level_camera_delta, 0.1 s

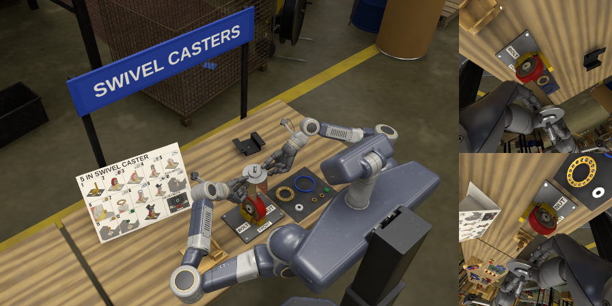R 120 1183 1064, -81 1 -58, 2 100 -2, 5, tips 15 37 124, 25 56 126, 6 57 125, -10 43 56, -22 42 51. L 49 1183 1006, 73 0 68, -1 -100 2, 5, tips 15 -39 124, 24 -58 125, 7 -59 125, -10 -43 56, -22 -42 51. Base. Camera 1472, -1 72 70, 100 1 0

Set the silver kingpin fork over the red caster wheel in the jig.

R500499501500500500495t503518493i497487495m500490495r500499500l501500500 L501499502500500500495t503483494i498511496m499512494r500500500l501500500
